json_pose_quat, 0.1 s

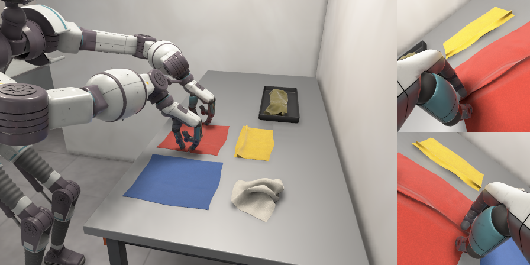R 750 1 880, -2 1 -100, 100 1 -2, 5, tips 22 40 152, 24 77 153, 8 54 91. L 751 220 880, -1 0 -100, -100 0 1, 5, tips 22 -40 152, 24 -77 154, 9 -54 91. Base. Camera 1038 -983 1435, -22 87 -44, 97 24 0
{"right": {"position": [0.750, 0.001, 0.880], "rotation": [0.007, -0.704, -0.710, 0.003], "gripper": 0.005, "thumb": [0.022, 0.040, 0.152], "index": [0.024, 0.077, 0.153], "middle": [0.008, 0.054, 0.091]}, "left": {"position": [0.751, 0.220, 0.880], "rotation": [0.004, 0.706, -0.708, -0.001], "gripper": 0.005, "thumb": [0.022, -0.040, 0.152], "index": [0.024, -0.077, 0.154], "middle": [0.009, -0.054, 0.091]}, "base": [0.000, 0.000, 0.000]}

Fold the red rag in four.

{"right": {"position": [0.750, 0.001, 0.873], "rotation": [0.010, -0.704, -0.710, 0.009], "gripper": 0.000, "thumb": [0.024, 0.058, 0.146], "index": [0.027, 0.061, 0.148], "middle": [0.008, 0.054, 0.087]}, "left": {"position": [0.751, 0.220, 0.873], "rotation": [0.008, 0.706, -0.708, -0.005], "gripper": 0.000, "thumb": [0.024, -0.058, 0.146], "index": [0.027, -0.059, 0.148], "middle": [0.009, -0.054, 0.087]}}
